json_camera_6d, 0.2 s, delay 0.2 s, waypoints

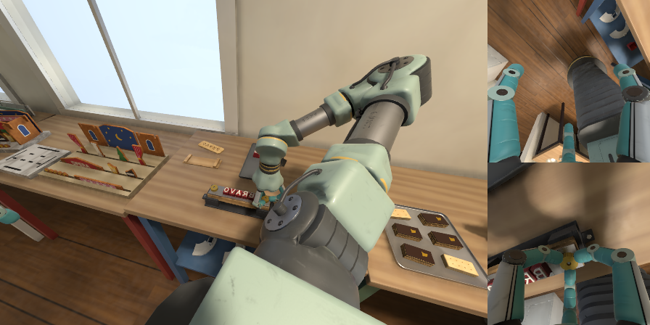R 73 131 622, -1 77 64, 37 59 -72, 20, tips 0 -18 131, 17 7 131, -14 10 130. L -394 127 215, 0 77 63, 46 -56 68, 142, tips 0 82 147, 71 -41 147, -71 -41 147. Base. Head -62 39. Camera 553, 0 -77 -64
{"right": {"position": [0.073, 0.131, 0.622], "rotation": [0.931, -0.229, 0.285, 0.365, 0.595, -0.716], "gripper": 0.020, "thumb": [0.000, -0.018, 0.131], "index": [0.017, 0.007, 0.131], "middle": [-0.014, 0.010, 0.130]}, "left": {"position": [-0.394, 0.127, 0.215], "rotation": [-0.886, -0.295, 0.359, 0.464, -0.561, 0.685], "gripper": 0.142, "thumb": [0.000, 0.082, 0.147], "index": [0.071, -0.041, 0.147], "middle": [-0.071, -0.041, 0.147]}, "base": [0.000, 0.000, 0.000], "head": [-1.087, 0.686]}

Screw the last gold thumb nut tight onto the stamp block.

{"right": {"position": [0.073, 0.131, 0.621], "rotation": [0.994, -0.067, 0.086, 0.109, 0.634, -0.766], "gripper": 0.006, "thumb": [0.000, -0.006, 0.123], "index": [-0.001, 0.000, 0.117], "middle": [-0.001, -0.002, 0.119]}, "left": {"position": [-0.393, 0.127, 0.215], "rotation": [-0.886, -0.296, 0.358, 0.465, -0.562, 0.684], "gripper": 0.142, "thumb": [0.000, 0.082, 0.147], "index": [0.071, -0.041, 0.147], "middle": [-0.071, -0.041, 0.147]}, "base": [0.000, 0.000, 0.000], "head": [-1.075, 0.684]}
